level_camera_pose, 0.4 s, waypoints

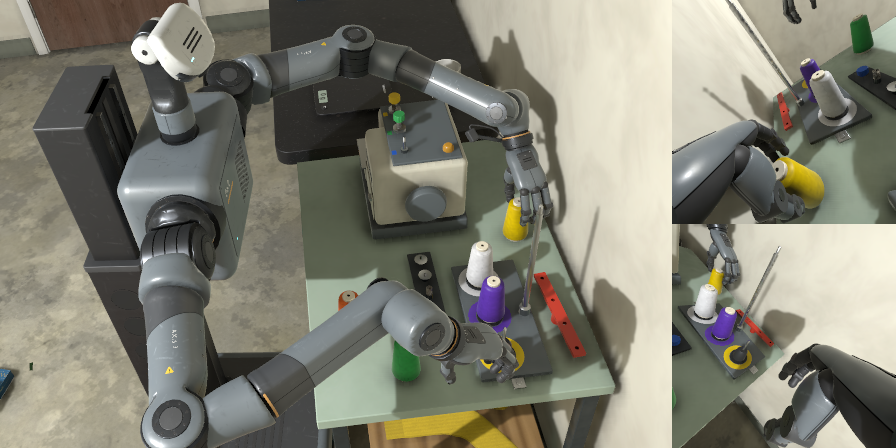R 138 1009 672, 0 100 0, 94 0 34, 56, tips 17 10 123, 27 83 125, 6 83 125, -16 83 121. L 307 1110 1145, 0 100 0, -33 0 94, 58, tips 17 -9 124, 27 -84 125, 6 -84 125, -16 -84 121. Camera 1184, -6 70 71, 100 8 0
R534752418500600500594500534056t500500500i500500500m500500500r500500500 L577778536500600500467500594058t500500500i500500500m500500500r500500500

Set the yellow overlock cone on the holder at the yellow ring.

Rt499500500i501500500 L577778536500600500467500594056t500498500i500502500m500503500r500503500
